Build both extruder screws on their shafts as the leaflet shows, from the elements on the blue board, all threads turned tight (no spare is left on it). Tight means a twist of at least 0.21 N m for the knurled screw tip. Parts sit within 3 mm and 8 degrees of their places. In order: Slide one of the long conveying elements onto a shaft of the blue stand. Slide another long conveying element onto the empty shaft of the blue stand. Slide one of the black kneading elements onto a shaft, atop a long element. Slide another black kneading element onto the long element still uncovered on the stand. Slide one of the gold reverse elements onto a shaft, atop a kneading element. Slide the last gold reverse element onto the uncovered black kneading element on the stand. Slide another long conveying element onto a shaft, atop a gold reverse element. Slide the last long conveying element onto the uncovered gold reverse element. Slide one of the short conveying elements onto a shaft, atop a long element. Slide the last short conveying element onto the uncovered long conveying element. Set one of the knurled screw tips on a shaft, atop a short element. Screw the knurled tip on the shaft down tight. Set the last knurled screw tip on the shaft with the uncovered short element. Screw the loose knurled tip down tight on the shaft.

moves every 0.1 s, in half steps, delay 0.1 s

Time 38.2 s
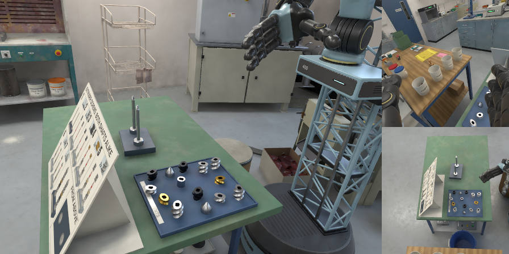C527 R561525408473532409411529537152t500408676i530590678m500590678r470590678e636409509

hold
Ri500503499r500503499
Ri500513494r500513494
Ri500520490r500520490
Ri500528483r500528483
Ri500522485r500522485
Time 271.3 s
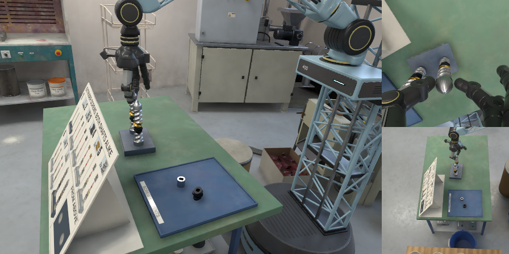C527 R454586478500600500499500600034t500470675i530598675m500527677r470605672e554469510

R502500500500404500500i500519488m500501501r500514490
R502500500498404500500i500514490r500511491
R502500499498404500500i500508493r500507494
R500500502498406500500i500505495e491512537
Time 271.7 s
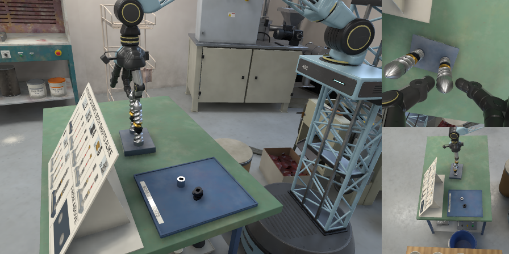C527 R454586477500600500436500577037t500469675i530619662m500529678r470621661e553470516

R500500498498404500500i500504496r500505496
R500500500498404500500
R500500500500404500500i500505496r500503497
R500500500500406500500i500505496
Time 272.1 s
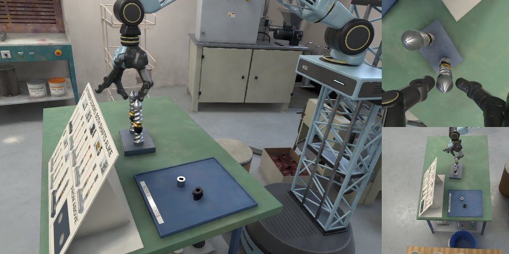C527 R454586477500600500402500519037t500469675i530620661m500529678r470624658e551472523

R500500500500404500500t500499501m500499500e492516533
R500500502498404500500t500503501m500496500
R500500502498404500500t500504501i500501499m500494500
R500500500500406500500t500505500
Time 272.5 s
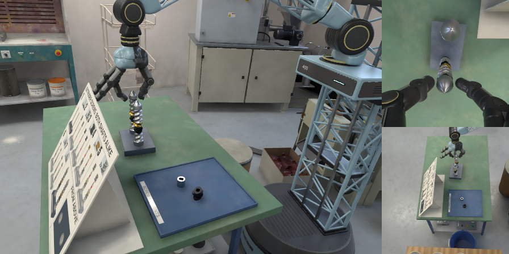C527 R454586477500600500412500453036t500469676i530624658m500528678r470625657e549475529

R502500499500408500500t500506500m500496500
R500500498500416500500t500505499i500501499m500493498r500499501
R500500500500448500500t500509497i500497502m500486495r500493506
Rt500512495i500493506m500481492
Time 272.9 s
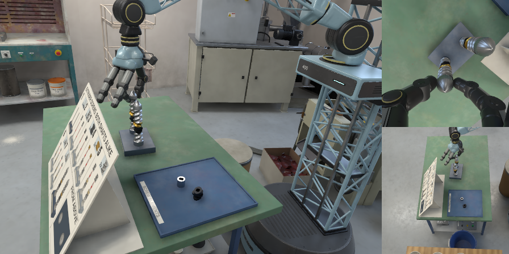C527 R454586477500600500458500409027t500473676i530623659m500524679r470625657e548478533

R502498500500498500500t500510496i500491507m500483494r500492506
R502498500t500507498i500493505m500488497r500492506
Rt500508497i500494504m500485495r500492506
R500498500500524500500t500510497i500494504m500482494r500492505e500500500
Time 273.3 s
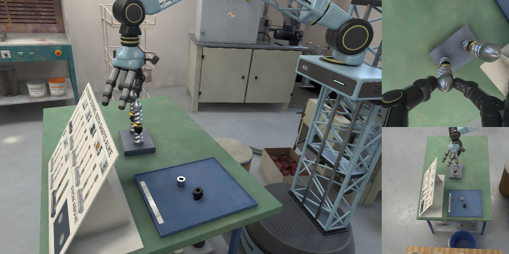C527 R454586477499600500466500406025t500475675i530613667m500523678r470616664e548478534

R500498500500558500500t500509497i500493504m500484494r500492505
R502498500500584500500i500494504m500484494r500492505
R502498499500592500500i500495503r500492505
R502498499500594500500i500495502r500492505
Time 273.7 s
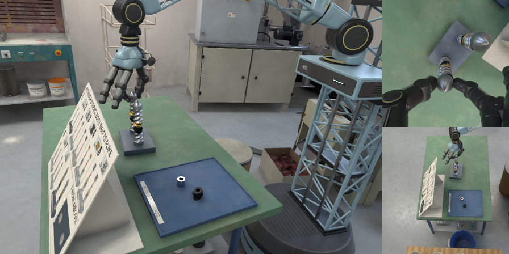C527 R454586478499600500437499423024t500475676i530605672m500522678r470606670e548477532

R500498498500594498500i500498501m500485495r500493503e506490477
R500498500500596498500i500497501
R500498498500596500500i500496502r500497501
R500498498502596500500i500496502r500498501
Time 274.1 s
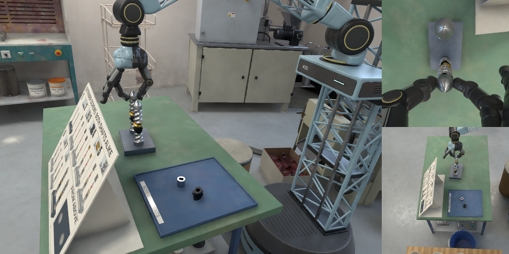C527 R454586478500600500402500479024t500474676i530601674m500522678r470597675e550474527

R500498498502596500500i500496502r500498501
R500498498500598500500e507490473
R499498498500598500500
R498498500500596500500
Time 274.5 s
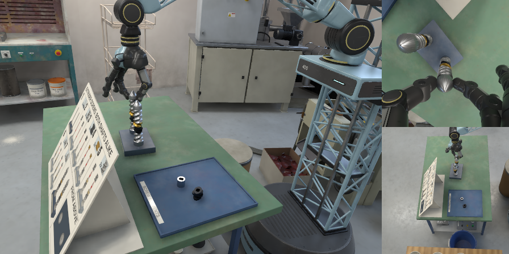C527 R454586478500600500411500545025t500474676i530597676m500522678r470595676e552471521

R499498498502596500500
R498498500502596500500e507492471
R496498499502596500500
R496498499500596500500
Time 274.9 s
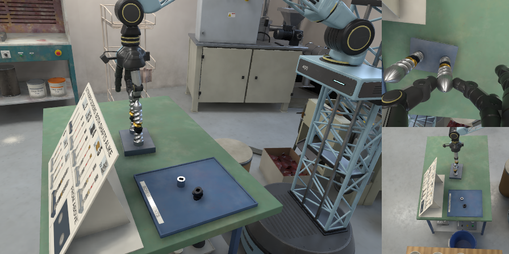C527 R455586478500600500460500592025t500474676i530596676m500522678r470595676e553469514

R496498499500598502500
R496498499501598502500
R496498501502592500500e507498473
R496498501502578500500
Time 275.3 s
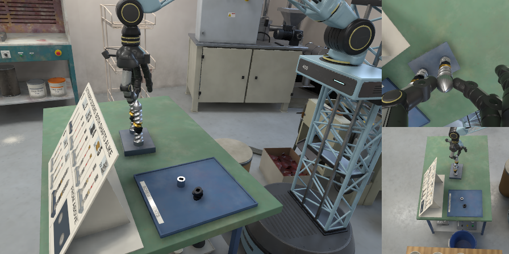C527 R455586477500600500527500596025t500474676i530596676m500522678r470595676e555468508

R495498503500560500500t500506498m500490497
R495498503500538500500t500501500m500498500
Rt500499500m500501500
R497498503500486502500
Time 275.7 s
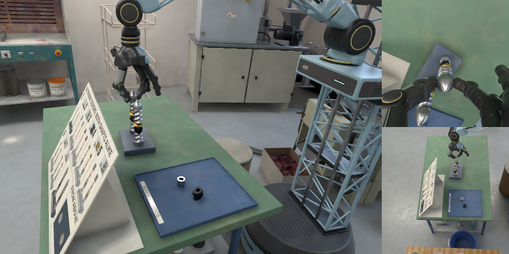C527 R455586477500600500566500575026t500474676i530596676m500523679r470595676e556468504

R500500502500456502500t500499500m500500499
R500500500500428500500t500499500
R500500500500412500500t500496500m500503500
R500500500500404500500t500494500i500512494m500505500r500512494e492504535
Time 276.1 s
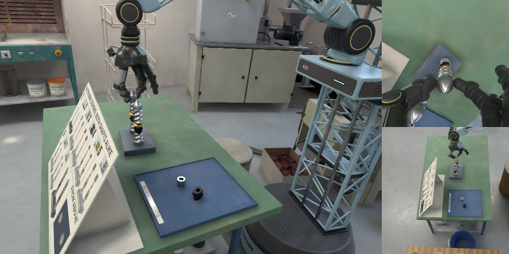C527 R454586477500600500545500589028t500473676i530596676m500524678r470595676e555468506

R502498500500404500500t500496500i500517490r500517491
R500500500498404500500t500499500i500521487r500517490
R500500500498404500500i500517488r500516489
R500500500498404500500i500512490r500514490
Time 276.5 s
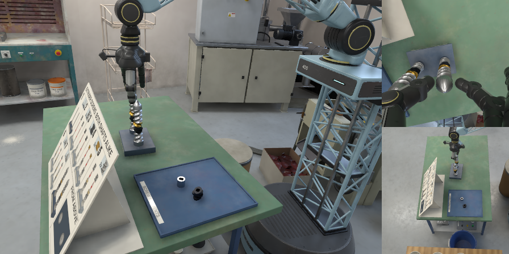C527 R454585477500600500479500598037t500468676i530611668m500528678r470610668e554469513

R502500500500404500500r500510492
R502502500500404500500i500505496r500506495e492510535
R500500500498404500500i500505496
R500500502498404500500
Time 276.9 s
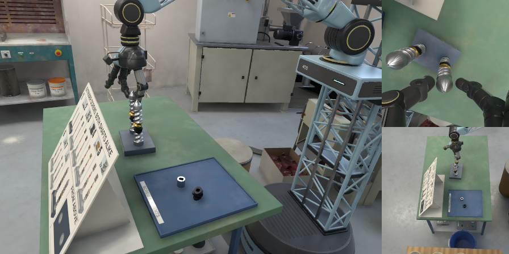C527 R454586477500600500422499562037t500469676i530619662m500529678r470623658e552470519

R500498500498404500500i500503497
R500500498500406500500
R500500498500406500500
R500500500500404500500t500501500m500499500e490518533
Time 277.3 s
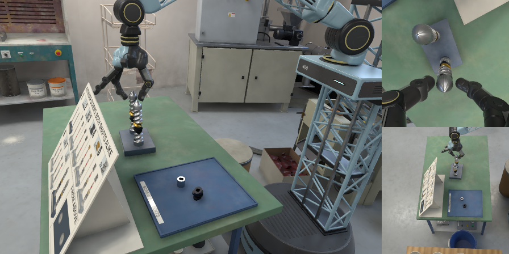C527 R454585477500600500400500499037t500469676i530624658m500529678r470625657e550473525

R502500500498404500500t500505500m500495500
R500500502498404500500
R500500500500406500500t500505500m500495500
R500500498500408500500t500501500
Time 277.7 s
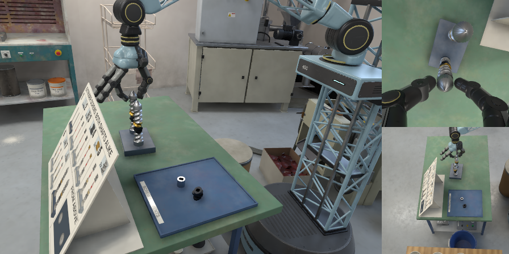C527 R454586478499600500423499436030t500472676i530624657m500525678r470625657e549476531

R500500498500422500500t500507498i500497503m500489497r500497502
R500500502500456500500t500513496i500493506m500481493r500494505
R500500500500486500500t500515495m500478491r500493506
Rt500512495i500492506m500481492r500492506
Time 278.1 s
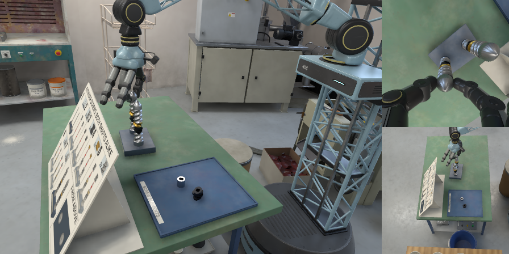C527 R454586477499600500465500406024t500475676i530622659m500522678r470622659e548478534

Rt500512496i500492506m500482493r500492506
R500498500500502500500t500511497i500492506m500484495r500492506
R500498500500530500500t500510497i500492505r500492505
R500500500500564500500i500492505r500492505e503492488
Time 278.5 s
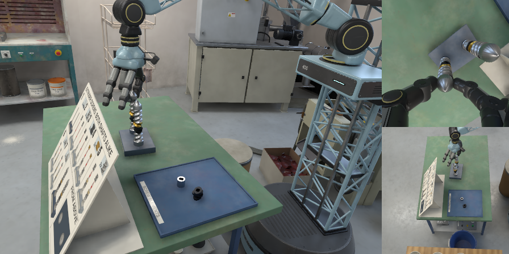C527 R454586477499600500465500406023t500475675i530612667m500522678r470613666e548478534

R500500500500588500500t500509497i500492505m500485495r500492505
R500500500500592500500i500492505m500487495r500492505
R500498500500594500500t500508498i500493504m500488496r500492504
R500500500500594498500i500496502m500489496r500495502e506490477
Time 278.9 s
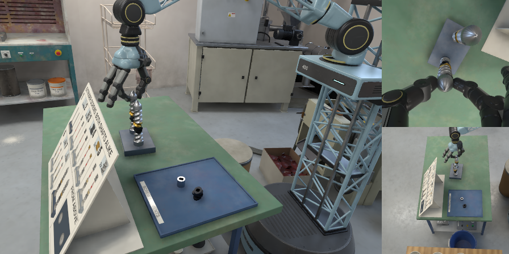C527 R454586478499600500422499437023t500475676i530603673m500521678r470603673e549476530

R500500500500596500500t500508498r500497501
R500500500502596500500t500508498i500498500r500496501
R500498500502596500500m500490497
R500500498500596500500t500507498i500497501e506490475
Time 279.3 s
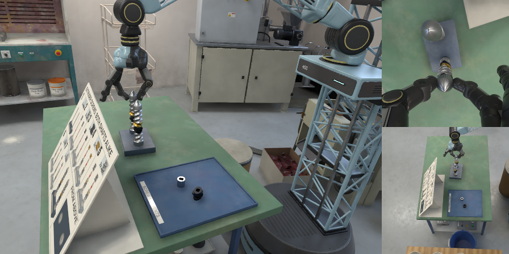C527 R454586478500600500400500499024t500474676i530598675m500521678r470597675e550473525

R500500500500596500500i500497501m500491497
R500500500500596500500
R498500500502596500500
R498500500502598500500m500492497
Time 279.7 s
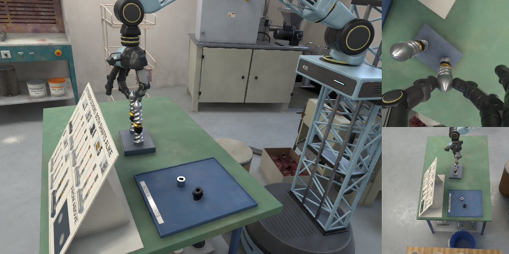C527 R454586478500600500422500562024t500474676i530595676m500521678r470594676e552471519

R498500500502598500500e507494473
R498500500500596500500
R498500501500596500500m500491497
R498500501502596500500m500490497
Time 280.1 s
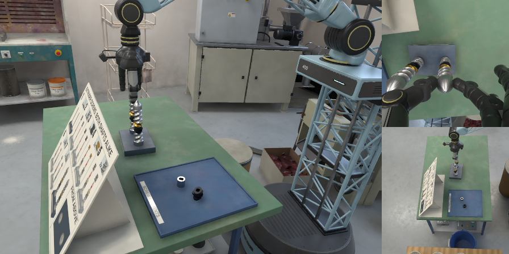C527 R454586477500600500479500598024t500475676i530594676m500522678r470594676e553469513

R498498501502596500500
R498498501502590500500
R498498501502576500500
R498500501502556500500t500504499m500494498
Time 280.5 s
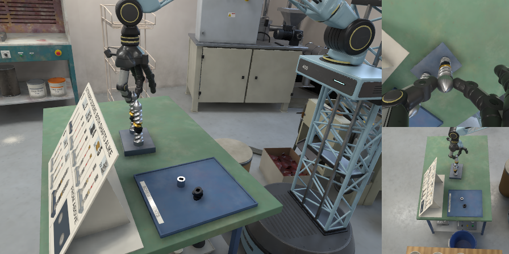C527 R454586477500600500545500589024t500475676i530594676m500522678r470594676e555468506

R498500501500534500500t500501500m500499500
R500500502500508500500t500499500m500500499
R500500502500480500500t500499500m500500499e499498514
R500500502500450502500t500498500m500500499
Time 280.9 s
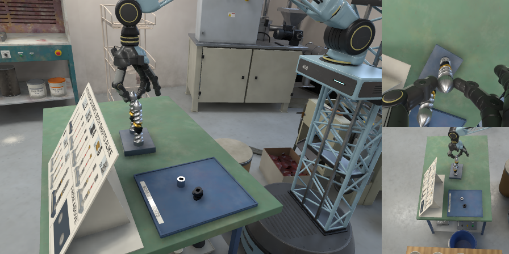C527 R454586477500600500567500574026t500474676i530594676m500524678r470594676e556468503

R500500502500424500500m500501500
R500500500500410500500t500495499i500504498m500505500r500504498
R500500498498404500500t500494499i500517491r500515493
R502498500498404500500i500520489r500522488
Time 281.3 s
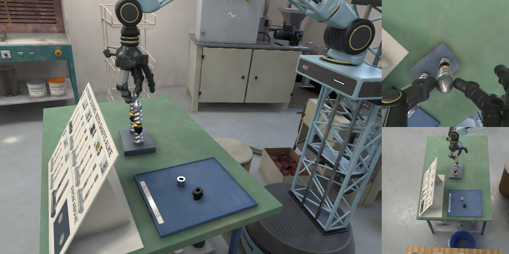C527 R454586477500600500526500596030t500472676i530595676m500525678r470595676e555469508

R502498500498404500500t500498500i500516490r500519488e491506537
R500500498500404500500t500501500i500514490r500515489
R500502500500404500500i500511492r500510492
R500500500498404500500i500508494
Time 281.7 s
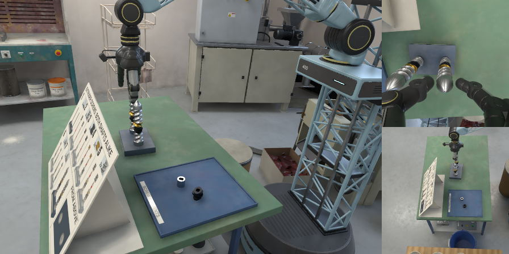C527 R454586477500600500459500591038t500468676i530615664m500529678r470617663e553469515

R502500500498404500500i500504497r500504497e491510537
R500500500498404500500i500501499
R500500502500406500500i500502498
R500500500500406500500
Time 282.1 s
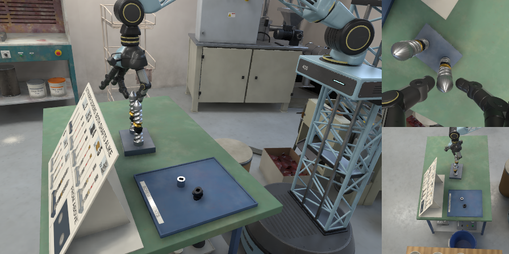C527 R454586477500600500411500545037t500469675i530623659m500529678r470625657e551471521

R502500500498404500500
R502500500498404500500i500503497e490516535
R500500500500404500500t500501500i500502498m500499500
R500500498500404500500t500504500m500496500
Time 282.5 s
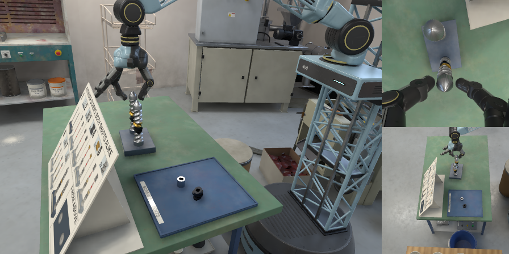C527 R454586478500600500402500479037t500469675i530622659m500529678r470625657e550474527

R500498498500404500500
R500500500500406500500t500504500i500503497m500496500
R500500502498408500500t500504500m500496500e491520529
R500500500498428500500t500499500m500500501
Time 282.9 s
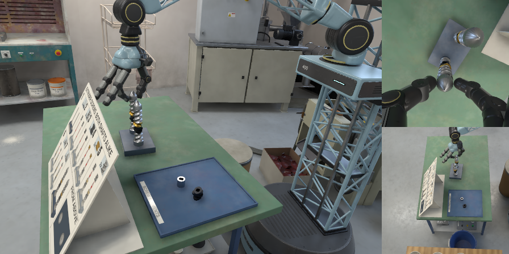C527 R454585477499600500438500422030t500472675i530621660m500525678r470625657e548476532

R500500502500464500500t500504499i500502498m500494498r500499501
Rt500510497i500499500m500484494r500495504
Rt500516495i500496503m500475490r500492507
Rt500515494i500494505r500492507
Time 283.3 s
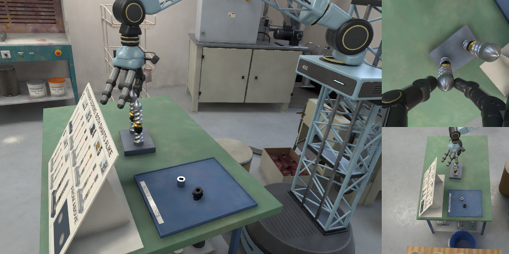C527 R454586477499600500466500406026t500474675i530619662m500523677r470623658e548479535

R502498500500506500500t500516494i500495504m500476490r500492506
R502500499500536500500i500496503r500492506
R502498499500570500500r500492505
R502498499500590500500i500497502r500492505e505486481
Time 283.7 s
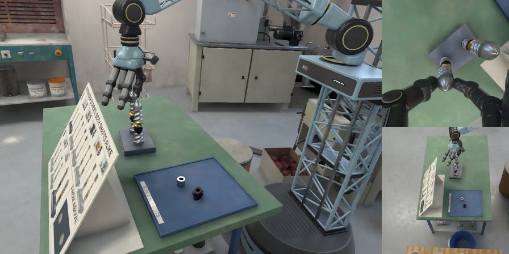C527 R454586478499600500457500410023t500476675i530611668m500522677r470613667e548478534

R500498498500594500500
R500498498500594500500r500493504
R500498498500596500500
R500498498500596500500i500499501m500476491r500494503
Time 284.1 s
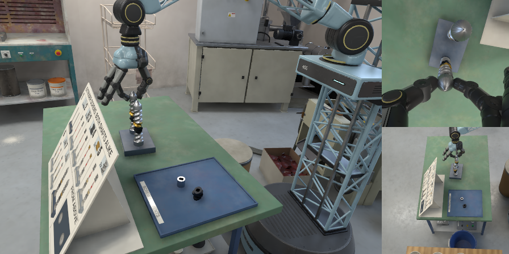C527 R454586478500600500412500453023t500475675i530608670m500522677r470605672e549475529

R499498498500596500500e507488473
R499498498502598500500i500499500r500496502
R499500498502598500500
R499498498500598500500m500477491r500497501
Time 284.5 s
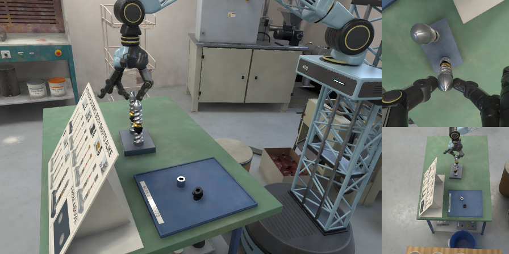C527 R454586478500600500402500519023t500475675i530606672m500522677r470599675e551472523

R499498498500598500500e506492475
R496498499500598500500t500515495m500478491r500498501
R496498499502598500500
R496498499502598500500
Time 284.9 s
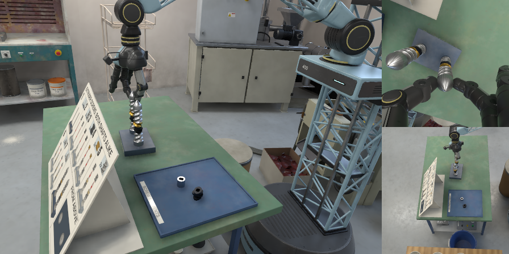C527 R455586478500600500436500577024t500475675i530602674m500522677r470596676e552470518

R496500499501596502500
R496498501500596502500e507494473
R496498501500598502500
R494498501502598500500m500479492r500499500
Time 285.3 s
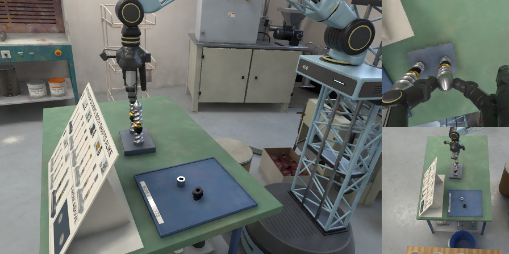C527 R455586477500600500499500600024t500475675i530601674m500522677r470595676e554468511

R495498503502588500500
R495498503502574500500t500514495i500506497m500480492
R495498505500554500500t500506498i500503498m500490497e503500488
R495498505500532500500t500499500i500499500m500499500r500501500
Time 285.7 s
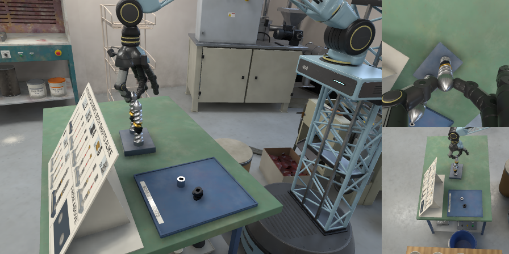C527 R455586477500600500557500582024t500475675i530602674m500522677r470594677e556468505

R495498505501504502500i500496502m500500499
R497500503501474502500t500499500i500495503m500500499
R498500501500444500500t500499500i500497502
R500500502500422500500t500498500i500500501m500501500r500503498
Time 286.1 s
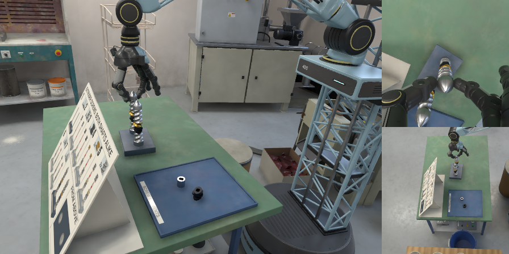C527 R454586477500600500562500579028t500473675i530601674m500524677r470595676e556468504

R500500502498408500500t500496500i500504498m500504500r500505497e493502537
R502498499498404500500t500496500i500506497
R500498500498404500500t500498500i500510494r500510495
R500500500500404500500r500514491
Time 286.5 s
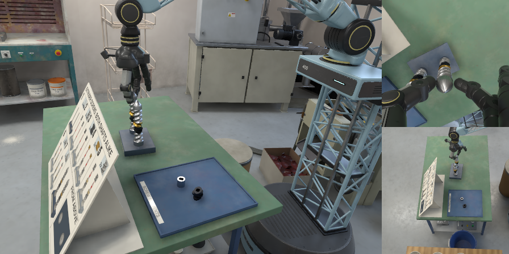C527 R454586478500600500506500600033t500470675i530603674m500527677r470599674e554469510

R500500500500404500500i500511492m500501501r500516490
R502500500498404500500i500509493r500515489e491508537
R500500500498404500500i500510492r500511492
R500500502498404500500t500499500i500510492r500508494
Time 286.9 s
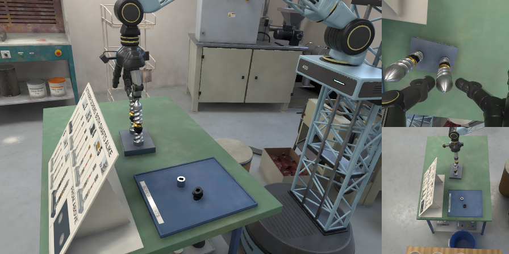C527 R454585477500600500442500581036t500469675i530614666m500529678r470616664e553470516

R500500498498404500500r500505496
R500500500500404500500i500504496e492512533
R500500500500404500500
R500500500498406500500i500501499
